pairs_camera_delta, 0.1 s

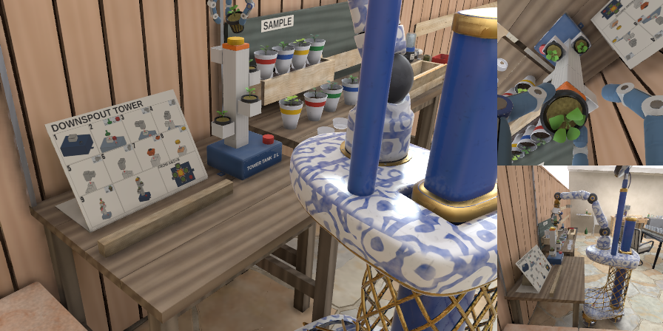R -54 -419 1319, -8 79 61, -90 -32 30, 59, tips 0 -39 147, 31 18 146, -32 19 147. Base. Camera 710, 0 -90 -45

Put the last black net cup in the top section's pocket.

position x=-18 y=-22 z=+34 rotation rx=-1.4 ry=+15.6 rz=+17.0 grip=-16 thumb thumb_x=+0 thumb_y=+4 thumb_z=+0 index index_x=-2 index_y=-1 index_z=+0 middle middle_x=+3 middle_y=-4 middle_z=-1
